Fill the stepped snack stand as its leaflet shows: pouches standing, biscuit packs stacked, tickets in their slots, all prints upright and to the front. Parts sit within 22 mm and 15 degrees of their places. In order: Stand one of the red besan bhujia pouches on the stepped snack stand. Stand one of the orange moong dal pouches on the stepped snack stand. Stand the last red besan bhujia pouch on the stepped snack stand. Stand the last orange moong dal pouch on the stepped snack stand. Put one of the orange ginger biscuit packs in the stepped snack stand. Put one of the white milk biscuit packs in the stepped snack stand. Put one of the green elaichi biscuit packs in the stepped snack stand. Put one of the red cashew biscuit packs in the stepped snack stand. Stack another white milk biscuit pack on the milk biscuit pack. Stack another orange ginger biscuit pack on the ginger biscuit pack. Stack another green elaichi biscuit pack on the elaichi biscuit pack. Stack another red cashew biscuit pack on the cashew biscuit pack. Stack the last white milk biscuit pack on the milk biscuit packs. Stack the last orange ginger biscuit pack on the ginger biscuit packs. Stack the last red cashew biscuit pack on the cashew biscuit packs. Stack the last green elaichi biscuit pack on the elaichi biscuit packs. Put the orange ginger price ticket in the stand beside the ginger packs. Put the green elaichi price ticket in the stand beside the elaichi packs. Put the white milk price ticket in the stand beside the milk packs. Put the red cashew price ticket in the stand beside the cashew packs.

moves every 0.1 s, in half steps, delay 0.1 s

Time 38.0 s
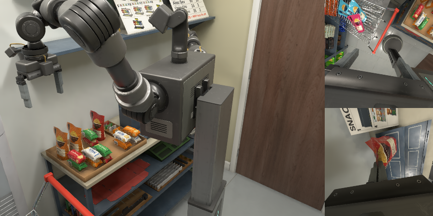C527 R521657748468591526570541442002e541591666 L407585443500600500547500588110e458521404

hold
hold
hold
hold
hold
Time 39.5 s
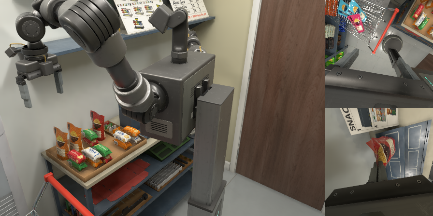C527 R521657748468591526570541442002e540591666 L407585443500600500547500588110e458521404

hold
hold
hold
hold
hold
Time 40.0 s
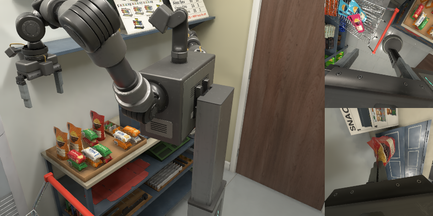C527 R521657748468591526571541442002e540591666 L407585443500600500547500588110e458521404

R500498500
hold
hold
hold
hold
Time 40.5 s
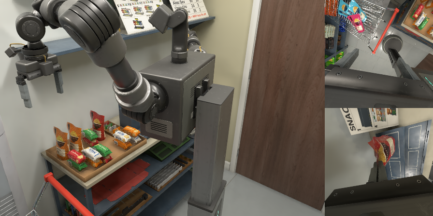C527 R521657748468591526571541442002e540591666 L407585443500600500547500588110e458521404

hold
hold
hold
hold
hold
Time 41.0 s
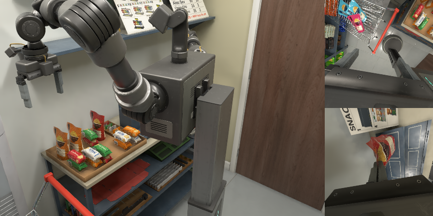C527 R521657748468591526571541442002e540591666 L407585443500600500547500588110e458521404

hold
hold
hold
hold
hold
